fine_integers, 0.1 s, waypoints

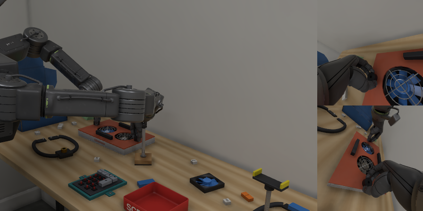R 590 -29 43, 0 -1 -100, 20 98 -1, 19, tips 13 24 104, 20 55 105, 5 55 105, -8 36 48, -18 35 43. L 544 203 43, 0 0 -100, -54 -84 1, 18, tips 12 -24 104, 20 -55 105, 5 -56 105, -9 -34 48, -18 -34 43. Base. Camera -202 -1167 629, 59 75 -31, 79 -61 3
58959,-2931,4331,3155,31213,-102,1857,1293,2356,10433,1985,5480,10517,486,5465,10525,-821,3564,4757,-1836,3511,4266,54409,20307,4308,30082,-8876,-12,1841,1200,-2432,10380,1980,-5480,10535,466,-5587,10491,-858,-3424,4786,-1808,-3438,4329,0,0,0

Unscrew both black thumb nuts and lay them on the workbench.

58840,-2857,4284,1738,31386,54,462,1247,3789,10009,1867,4803,10300,480,4776,10297,-824,3620,4703,-1778,3380,4351,54396,20349,4500,30616,-7147,-18,443,1391,-3390,10142,1874,-4841,10331,466,-4914,10251,-856,-3523,4687,-1777,-3442,4313,-26,-15,-9
